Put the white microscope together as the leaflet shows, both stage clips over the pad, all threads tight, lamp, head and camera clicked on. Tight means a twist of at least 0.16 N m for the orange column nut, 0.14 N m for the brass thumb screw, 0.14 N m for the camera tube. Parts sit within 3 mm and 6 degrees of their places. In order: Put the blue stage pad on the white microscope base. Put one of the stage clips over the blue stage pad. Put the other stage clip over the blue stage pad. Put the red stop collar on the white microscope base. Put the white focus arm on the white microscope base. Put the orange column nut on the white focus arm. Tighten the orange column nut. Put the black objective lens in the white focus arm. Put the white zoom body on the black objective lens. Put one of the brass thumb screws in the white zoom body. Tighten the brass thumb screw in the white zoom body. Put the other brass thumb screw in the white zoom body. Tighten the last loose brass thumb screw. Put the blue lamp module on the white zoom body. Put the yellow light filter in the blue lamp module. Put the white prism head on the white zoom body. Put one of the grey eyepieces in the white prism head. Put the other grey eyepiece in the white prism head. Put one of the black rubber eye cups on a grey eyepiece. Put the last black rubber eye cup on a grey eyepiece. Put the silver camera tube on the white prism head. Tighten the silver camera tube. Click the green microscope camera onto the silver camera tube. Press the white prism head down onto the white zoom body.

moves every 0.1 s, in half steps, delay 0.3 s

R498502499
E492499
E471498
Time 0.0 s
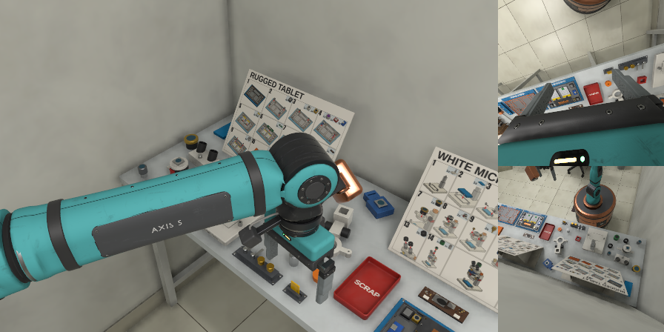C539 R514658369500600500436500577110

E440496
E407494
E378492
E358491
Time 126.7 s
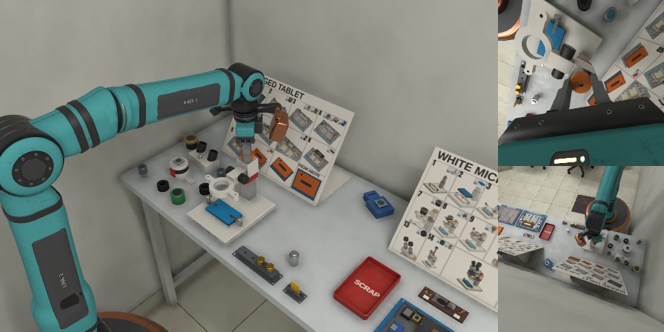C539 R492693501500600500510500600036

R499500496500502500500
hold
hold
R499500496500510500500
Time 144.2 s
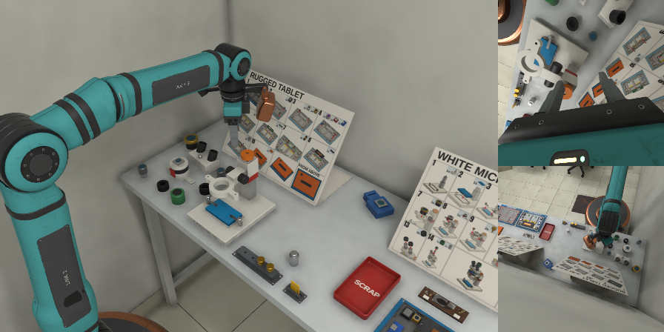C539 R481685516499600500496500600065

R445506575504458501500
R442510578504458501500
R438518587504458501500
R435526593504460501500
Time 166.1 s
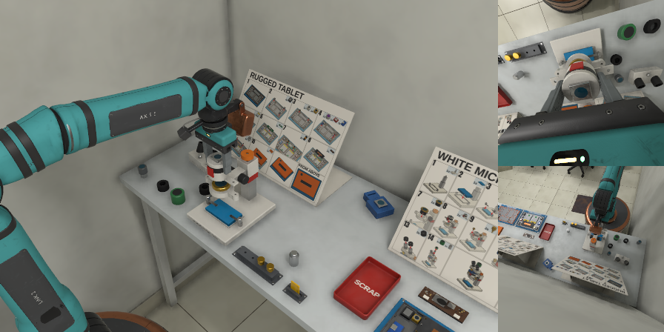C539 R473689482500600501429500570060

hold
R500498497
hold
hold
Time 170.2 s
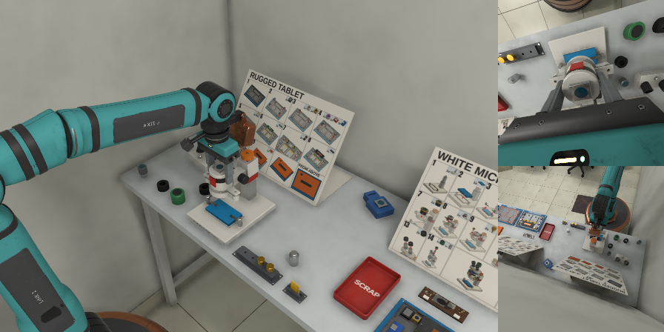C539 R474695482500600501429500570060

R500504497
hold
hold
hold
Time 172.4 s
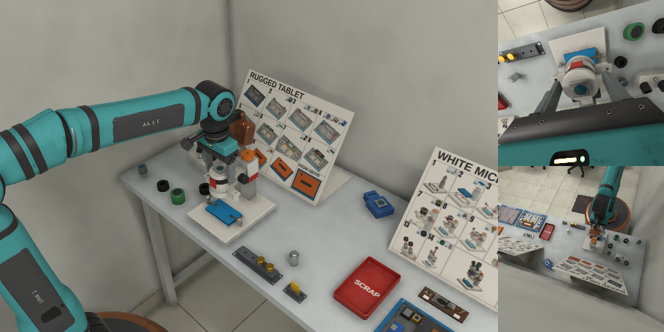C539 R473694482501600500428500569076

R515472469499480501493
R520490460500474500500
R527502448500468500493
R531506440500462500500
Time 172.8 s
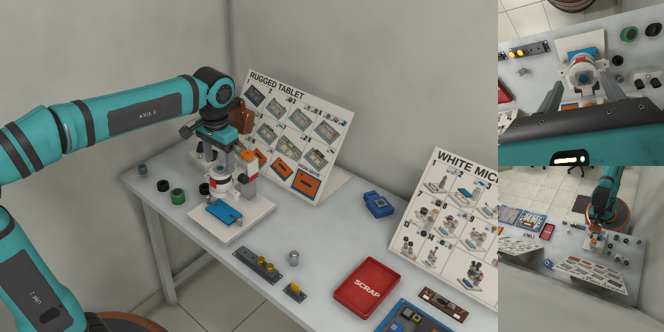C539 R474684480500600500424500565062

R535508435500458500493
R534508434500456500500
R532506434500456500493
R534506435499456498500
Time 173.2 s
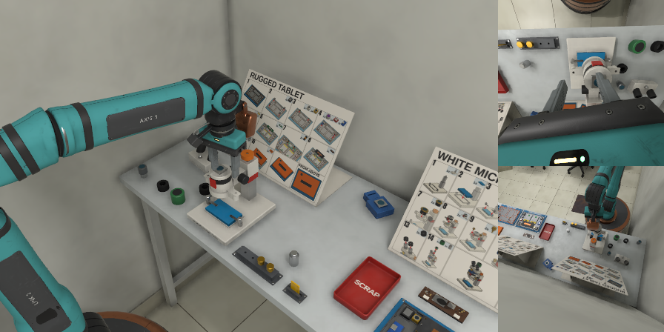C539 R479684471500600500412500548048

R534506435499456498493
R535506434499456498500
R533508436500456500500
R530512442500456500500
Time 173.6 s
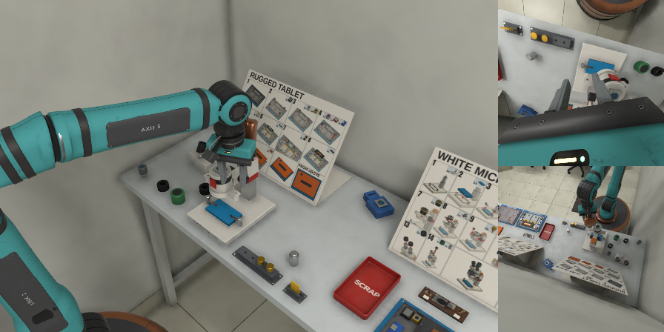C539 R485686461500600500403500524034

R524520451498456500500
R520524461498456500500
R516530468498456500503
R516532473500456500500
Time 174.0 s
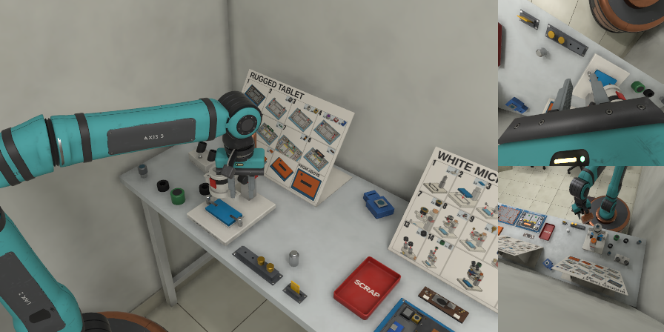C539 R490688451500600501400500499034

R513534476500456500495
R513536478500456500500
R513536476500456500500
R514538477501456498500
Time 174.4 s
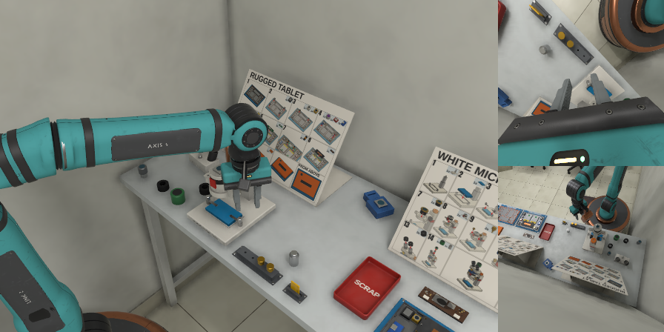C539 R493693447500600500404500474032

R514536478500456500500
R513538478500456500500
R513536477500456500500
R513536477500456500500
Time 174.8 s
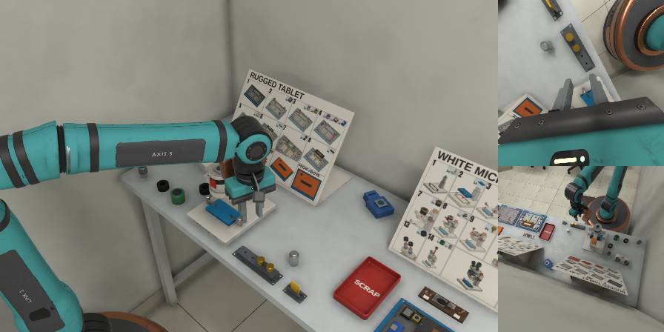C539 R495698444500600500412500453032

R513534477500456500500
R513536476500456500500
R511534477500458500500
R510536478500460500500
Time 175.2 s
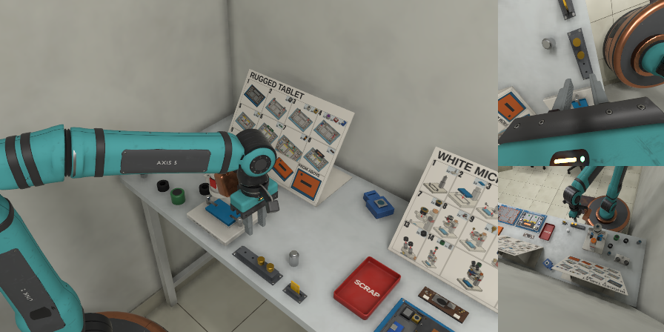C539 R497705440500600500429500429032

R510546480500464500500
R509558484500468500500
R507564489499478498500
R504562491
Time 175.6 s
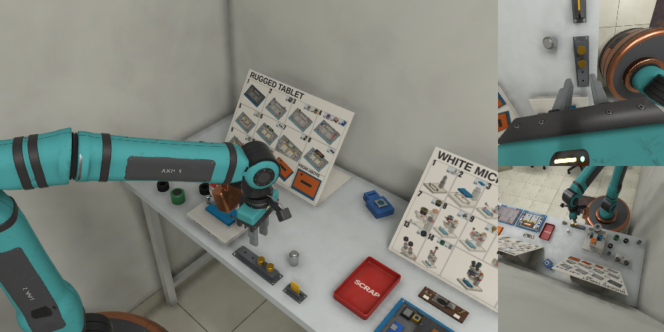C539 R499711437500600500448500415032

R501550493
R500536496
R500522496
hold
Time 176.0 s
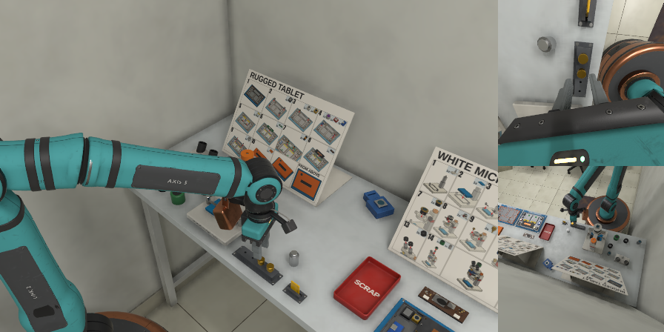C539 R500720436500600500456500410032

R501506497
hold
R499502498
hold
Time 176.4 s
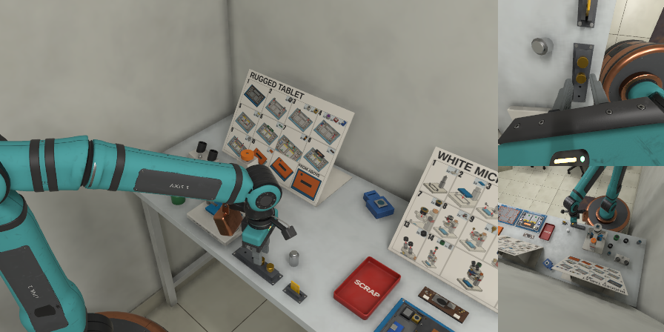C539 R500724436500600500456500410032

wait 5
R501502497
hold
hold
hold
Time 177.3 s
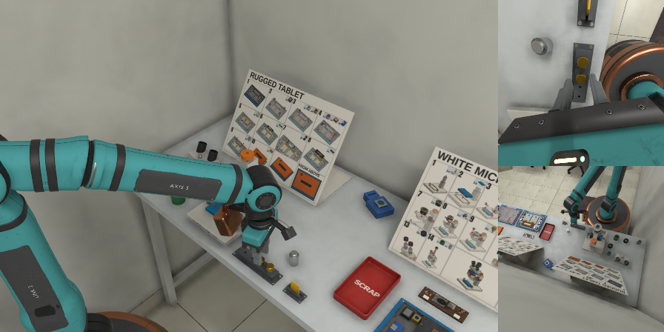C539 R500725436500600500456500410032

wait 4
R499506498503502501494
R499514498
R499518498501504502500
R498518496500506500500
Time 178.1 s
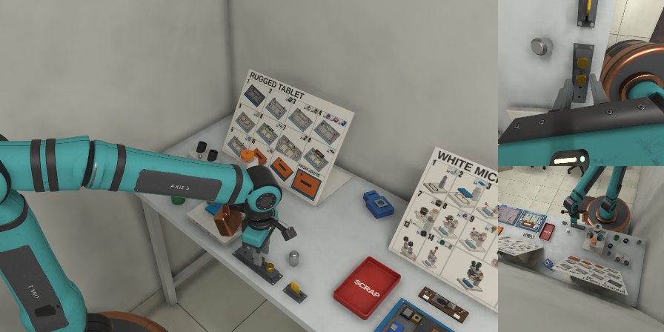C539 R500725436500600500456500410031

R498514496
hold
hold
hold
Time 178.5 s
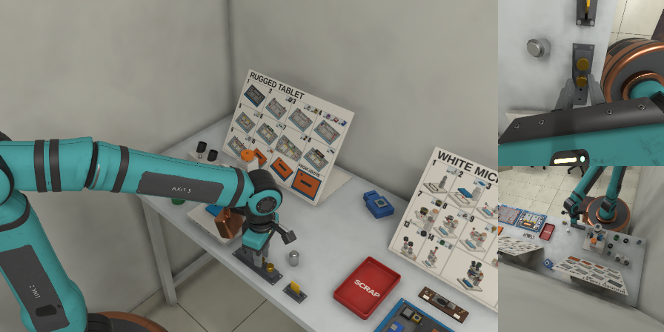C539 R500728436500600500453500412026

hold
R499500498500500500497
hold
R499498498500500500497
hold
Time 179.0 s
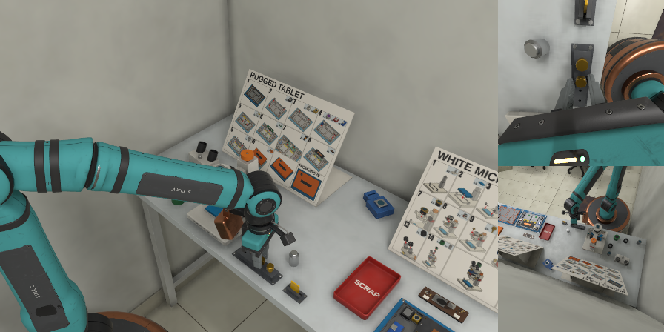C539 R500728436500600500453500412026

R501498497500500500497
R501500497
R501500497500500500497
hold
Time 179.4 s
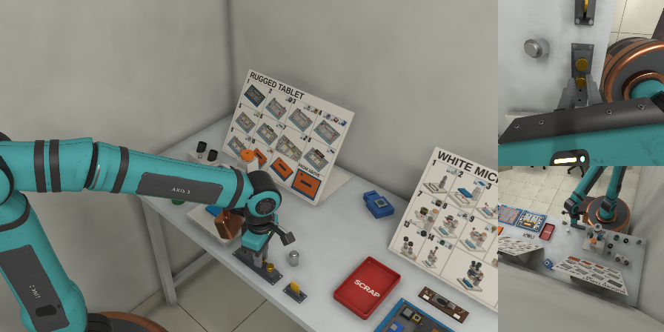C539 R499728436500600500453500412019

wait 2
R498486496
R498468496
R499440498
R500420500500498500500
R498402508500494500500
